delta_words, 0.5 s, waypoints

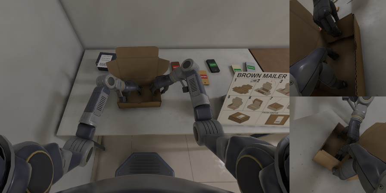R 79 637 405, -13 99 0, -99 -13 -4, 27, tips 16 29 124, 23 71 125, 6 70 125, -10 41 62, -21 39 57. L -70 666 401, 1 100 1, -85 1 -52, 80, tips 14 2 124, 24 -94 126, 6 -93 125, -10 -41 64, -21 -39 58. Base. Head 0 59. Camera 682, 0 86 51, 100 0 0

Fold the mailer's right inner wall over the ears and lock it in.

R right 3 down 22 near 1 cw 1 tipleft 2 close 16t500505499i500497500m500495499r499499501l500500499 L left 1 down 11 near 4 tipaway 0 close 1t501498501i500500500m500499501r500500499l501500499 B500500500 E500500
